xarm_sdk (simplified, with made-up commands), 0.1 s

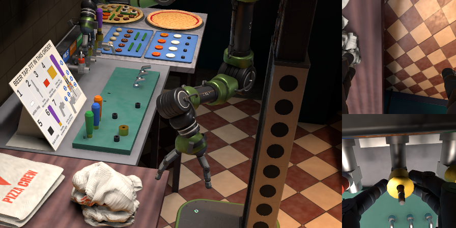R 698 -266 133, 0 -3 -100, 4 -100 3, 28, tips 0 -23 145, 12 22 147, -12 23 147. L 183 516 102, 10 17 -98, -100 -1 -10, 126, tips 0 75 145, 12 -74 147, -12 -74 147. Base. Camera 107 1697 994, 9 -86 -50, -99 -14 6
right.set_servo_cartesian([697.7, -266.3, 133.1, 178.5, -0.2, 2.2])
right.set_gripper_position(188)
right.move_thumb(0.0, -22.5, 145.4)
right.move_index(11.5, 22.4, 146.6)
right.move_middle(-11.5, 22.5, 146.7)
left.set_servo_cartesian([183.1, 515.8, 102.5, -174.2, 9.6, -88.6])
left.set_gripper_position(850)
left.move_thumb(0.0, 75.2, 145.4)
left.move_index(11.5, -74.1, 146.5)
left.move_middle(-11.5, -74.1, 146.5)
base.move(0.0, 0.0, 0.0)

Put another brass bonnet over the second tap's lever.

right.set_servo_cartesian([697.5, -267.0, 131.3, 178.5, -0.6, -28.8])
right.set_gripper_position(87)
right.move_thumb(0.0, -8.6, 140.9)
right.move_index(11.5, 11.8, 143.7)
right.move_middle(-11.5, 11.0, 143.1)
left.set_servo_cartesian([183.2, 515.8, 102.5, -174.3, 9.7, -88.6])
